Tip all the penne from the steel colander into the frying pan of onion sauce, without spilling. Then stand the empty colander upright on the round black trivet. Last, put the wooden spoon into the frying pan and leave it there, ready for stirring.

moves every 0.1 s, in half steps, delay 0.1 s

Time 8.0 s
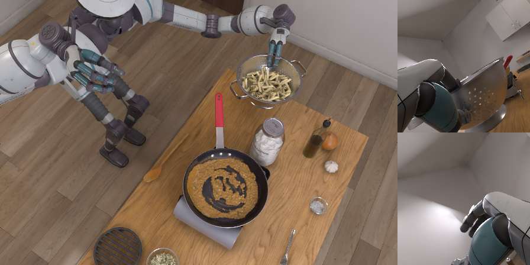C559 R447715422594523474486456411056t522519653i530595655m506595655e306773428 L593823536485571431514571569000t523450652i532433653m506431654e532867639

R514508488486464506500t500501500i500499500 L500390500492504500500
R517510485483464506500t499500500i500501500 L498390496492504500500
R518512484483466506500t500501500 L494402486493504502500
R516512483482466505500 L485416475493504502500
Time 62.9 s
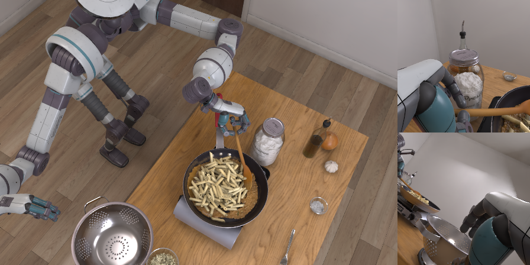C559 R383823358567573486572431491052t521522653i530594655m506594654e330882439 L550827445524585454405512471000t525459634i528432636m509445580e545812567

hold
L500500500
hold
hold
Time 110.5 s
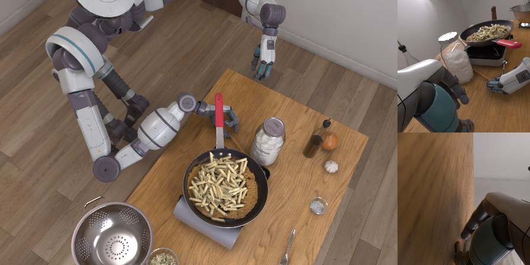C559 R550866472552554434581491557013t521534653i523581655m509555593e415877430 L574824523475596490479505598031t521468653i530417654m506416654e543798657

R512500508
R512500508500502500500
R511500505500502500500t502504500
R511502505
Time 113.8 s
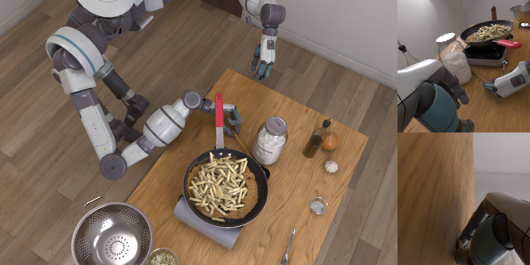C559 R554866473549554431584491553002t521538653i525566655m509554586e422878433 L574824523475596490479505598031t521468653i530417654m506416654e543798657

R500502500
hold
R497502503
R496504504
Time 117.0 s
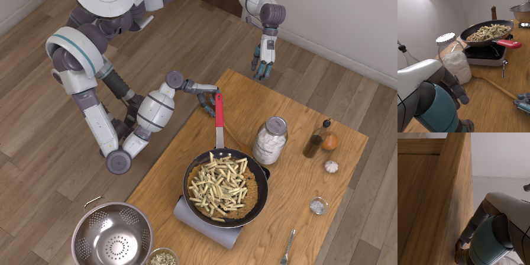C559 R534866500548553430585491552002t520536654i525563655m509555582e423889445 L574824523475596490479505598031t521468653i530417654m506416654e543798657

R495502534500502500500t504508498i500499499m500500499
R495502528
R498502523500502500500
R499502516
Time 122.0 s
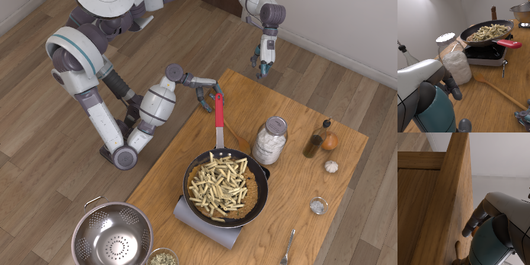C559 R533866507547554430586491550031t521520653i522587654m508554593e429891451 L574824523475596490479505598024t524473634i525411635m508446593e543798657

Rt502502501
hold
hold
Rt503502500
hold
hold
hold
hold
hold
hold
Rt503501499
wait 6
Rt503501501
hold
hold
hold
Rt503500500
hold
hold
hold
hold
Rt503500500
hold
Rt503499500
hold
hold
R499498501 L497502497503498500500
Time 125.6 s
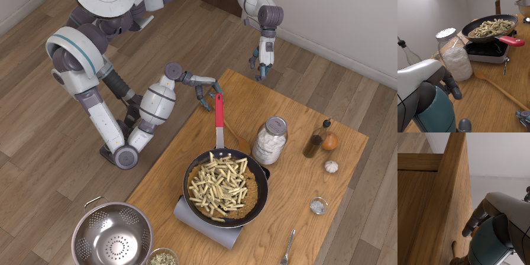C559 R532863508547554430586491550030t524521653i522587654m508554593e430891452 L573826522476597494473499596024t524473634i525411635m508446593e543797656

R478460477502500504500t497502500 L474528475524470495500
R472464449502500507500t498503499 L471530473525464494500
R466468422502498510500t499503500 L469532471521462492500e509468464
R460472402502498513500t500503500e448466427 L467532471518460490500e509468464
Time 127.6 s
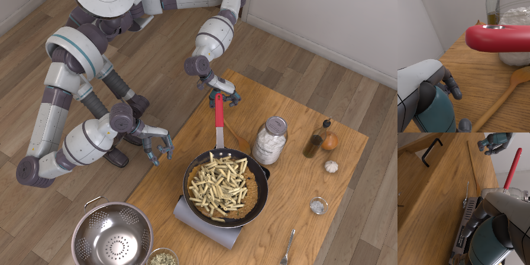C559 R473837417526574438578521558022t522529653i522587654m508554593e347845409 L541858497509595470402503479024t524473634i525411635m508446593e552795613

R443484432500498511500e437456506 L484526485479464496500
R460490452500498508500e459470505 L488520486481470496500
R476494470500500506500 L491518489486476498500
R490498485 L494512492490484499500
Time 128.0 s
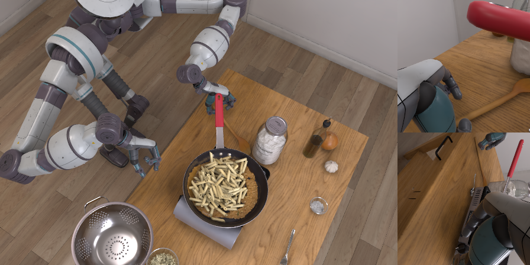C559 R464835407523576439576525560022t522529653i522587654m508554593e338839410 L539862495518590461409501460024t524473634i525411635m508446593e553800606

L496508496493490499500
hold
hold
hold
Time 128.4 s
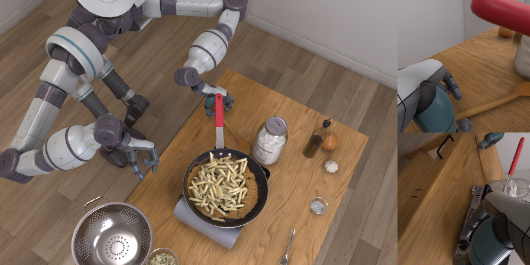C559 R463834406522576438576526559022t522529653i522587654m508554593e337838410 L538863494521588458411500454024t524473634i525411635m508446593e553803603

R500500500
L501504499
L503506500
L501510501
L503510503
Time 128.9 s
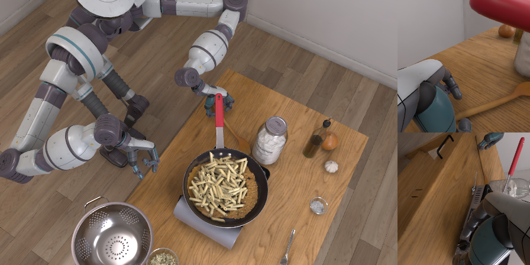C559 R463834406522576438576526559022t522529653i522587654m508554593e337838410 L538864494522588459411500454024t524473634i525411635m508446593e553803603

L501510501
L501510501
L501510501
L504510501
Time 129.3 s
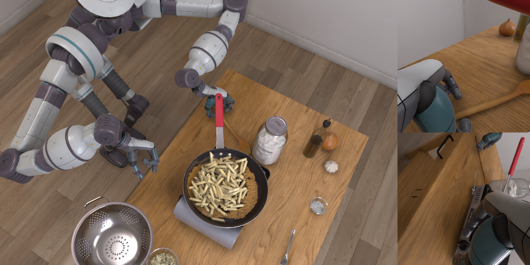C559 R463834406522576438576526559022t522529653i522587654m508554593e337838410 L538866494521588459411500454024t524473634i525411635m508446593e553805603

L503510500
L500510500
L500510500
L500510500
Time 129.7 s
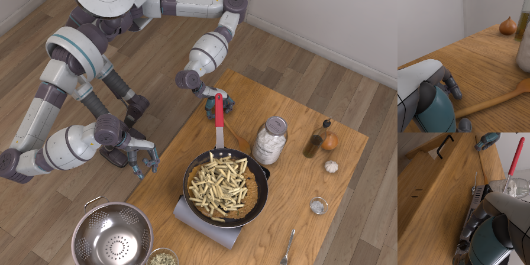C559 R463834406522576438576526559022t522529653i522587654m508554593e337838410 L539868494521588459411500454024t524473634i525411635m508446593e553806604

L500512500
L500512500e500500497
L500512500
L500510500
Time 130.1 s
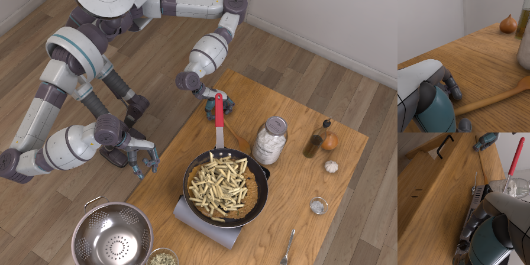C559 R463834406522576438576526559022t522529653i522587654m508554593e337838410 L539871494521588459411500454024t524473634i525411635m508446593e553807603

L500500500
hold
hold
hold
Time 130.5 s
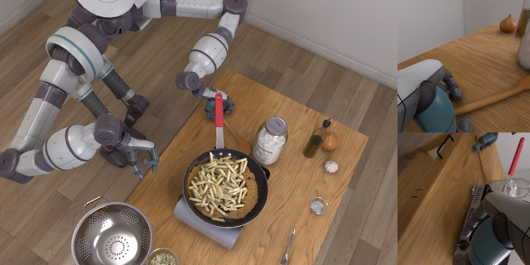C559 R463834406522576438576526559022t522529653i522587654m508554593e337838410 L539871494521588459411500454024t524473633i525411635m508446593e553807603

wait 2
Lt500499500i500501500
Lt500495500i500504500
Li500505500
L499502501i500505500
Lt500498500i501505500
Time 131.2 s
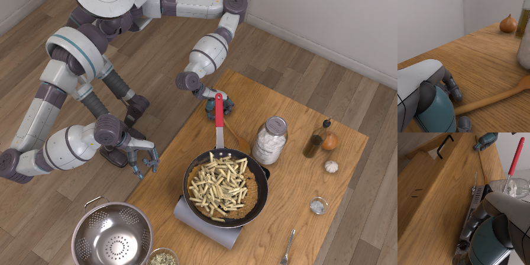C559 R463834406522576438576526559022t522529653i522587654m508554593e337838410 L539871494521588459411500454018t524469634i525415635m508446593e553807603

Li501505500
Lt500498500i501505500
Lt499497500i500505500
Lt499496500i500505500
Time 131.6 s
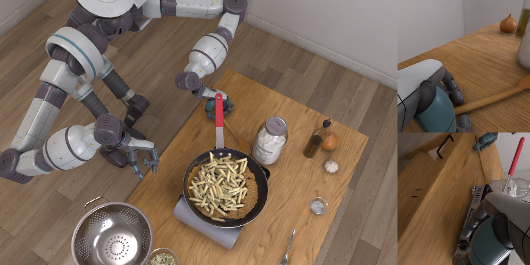C559 R463834406522576438576526559022t522529653i522587654m508554593e337838410 L539871494521588459411500454013t525467633i526421635m508446593e553807604

Lt499496500i500505500
Lt500496500i501505500
Lt500497500i501505500
Lt500497500i501505500
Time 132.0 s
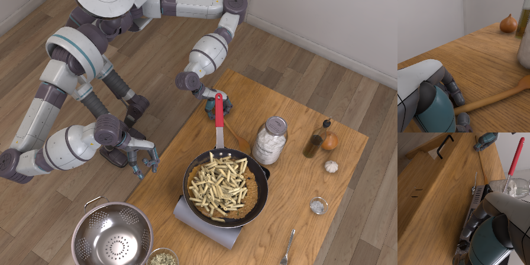C559 R463834406522576438576526559022t522529653i522587654m508554593e337838410 L539871494521588459411500454005t524462633i527427635m508446593e553807604

Lt499496500i500505500
Lt499496500i500505500
Lt500499499i500501499
Lt500497498i500503497m500500498
Lt500495497i501505496m500501496
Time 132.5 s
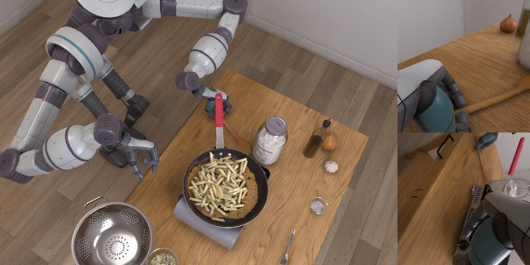C559 R463834406522576438576526559022t522529653i522587654m508554593e337838410 L539871494521588459411500454001t524460634i527431636m508446593e553807604

Lt500497498i501503498
Lt500497499m500500496
Lt500496499i501504498m500500496
Lt500495499m500500496
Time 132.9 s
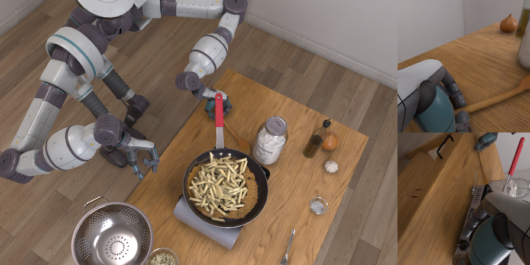C559 R463834406522576438576526559022t522529653i522587654m508554593e337838410 L539871494521588459411500454001t525460632i528431635m508447589e553807603

Li501505497m500500496
Lt500494498i501506497m500500496
L500498500t500493498i501507497m500500496
L500496500m500500497
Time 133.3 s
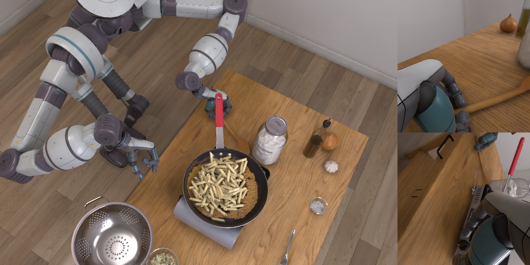C559 R463834406522576438576526559022t522529653i522587654m508554593e337838410 L539871494521588459411500454000t524459633i528431635m508446583e553807603

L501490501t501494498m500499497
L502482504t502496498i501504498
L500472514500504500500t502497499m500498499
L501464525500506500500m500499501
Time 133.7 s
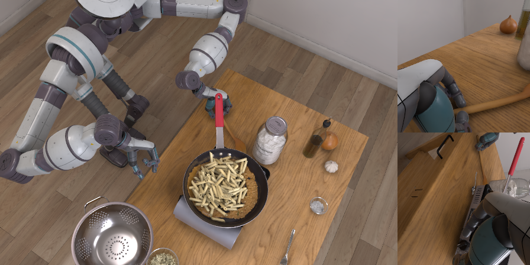C559 R463834406522576438576526559022t522529653i522587654m508554593e337838410 L539869495521588459411500454000t523459633i528431635m508445579e553807604

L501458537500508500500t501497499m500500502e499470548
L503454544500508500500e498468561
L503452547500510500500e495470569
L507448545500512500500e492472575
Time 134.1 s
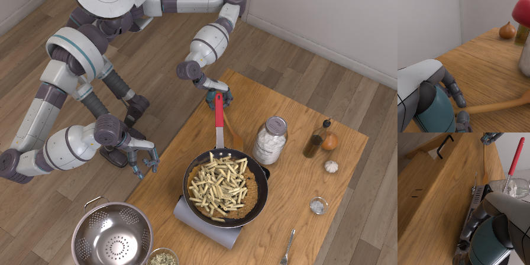C559 R463834406522576439576526559022t522529653i522587654m508554593e337838410 L539861501519589458409500459001t524459634i528431636m508445581e553802614

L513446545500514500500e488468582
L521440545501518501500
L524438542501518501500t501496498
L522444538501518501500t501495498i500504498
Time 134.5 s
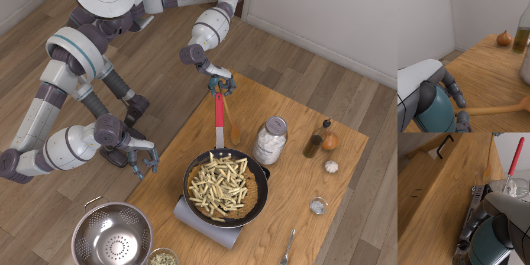C559 R463834406522576438576526559022t522529653i522587654m508554593e337838410 L542849510515589456405500468001t524460634i528432635m508445581e550795631

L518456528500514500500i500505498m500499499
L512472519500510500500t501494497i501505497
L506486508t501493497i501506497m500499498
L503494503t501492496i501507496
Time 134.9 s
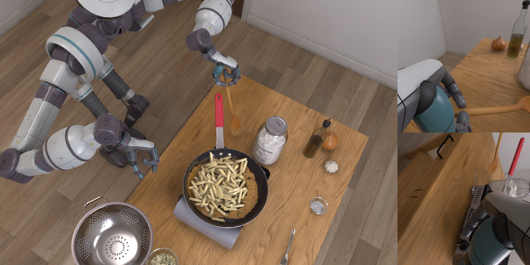C559 R463834406522576438576526559022t522529653i522587654m508554593e337838410 L545840517510589456402500478001t524460634i527432636m508444580e547793644

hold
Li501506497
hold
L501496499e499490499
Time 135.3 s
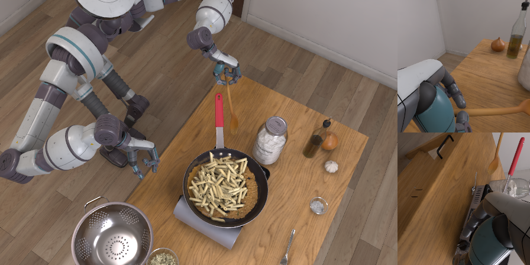C559 R463834406522576438576526559022t522529653i522587654m508554593e337838410 L545840517509589456402500478001t524459633i527432635m508444579e546793645

L501488499
L503474497
L504462496500502500500
L508448491
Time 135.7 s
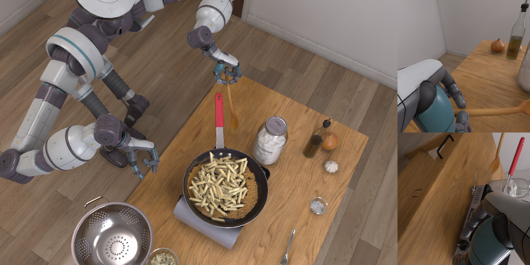C559 R463834406522576438576526559022t522529653i522587654m508554593e337838410 L546837517509589456402500478001t524459633i527432635m508444579e546791645

L508438488500502500500e497468492
L509428481500504500500e497462489
L512422473499504499500e498462479
L512428464500504497500e502466469
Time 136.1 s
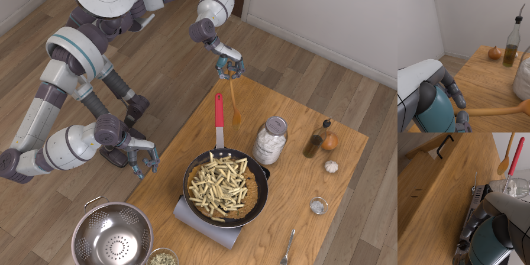C559 R463834406522576438576526559022t522529653i522587654m508554593e337838410 L548825514509589456402500480001t524459633i527432635m508444579e546785644

L514432456498504496500e503468459
L514440444498506496500e506472453
L512452437e507474443
L509464429497504497500e508480436
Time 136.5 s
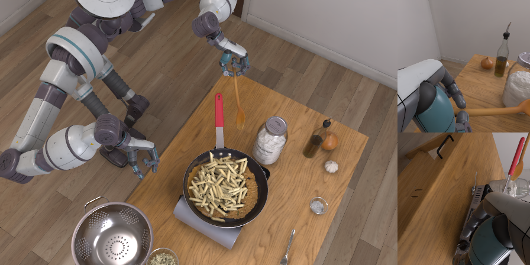C559 R463834406522576438576526559022t522529653i522587654m508554593e337838410 L550811505509589455401502484001t524459633i527432635m508444579e546778636

L509474423497504497500e506482429
L507486419498504496500e506486426
L506494415e505488419
L506500412e505496416
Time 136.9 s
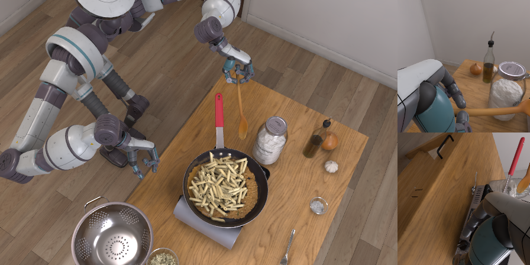C559 R463834406522576438576526559022t522529653i522587654m508554593e337838410 L552805490509589455401503486001t524459633i527432635m508444579e548774621

L504504411499502499500e502496419
L504504411497502497500e499498419
L503504412497502497500e496500419
L503506412e493500420
